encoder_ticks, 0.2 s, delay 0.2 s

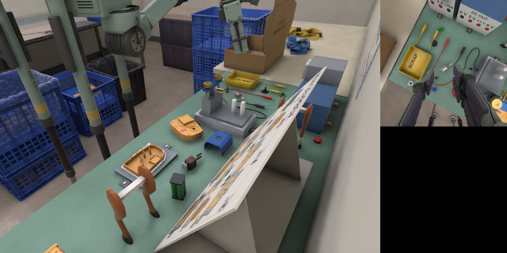R joints -77 108 63 124 75 93 -59, 633 69 205, 29 5 -96, 12 -99 -2, 36. Torso joints 609. Base. Camera 676 -785 461, -22 78 -58, 97 25 -3
1172,3276,2763,3455,2900,3110,1381,36,609,0,0,2048

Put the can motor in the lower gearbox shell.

1174,3274,2827,3501,2948,3074,1257,36,609,0,0,2048
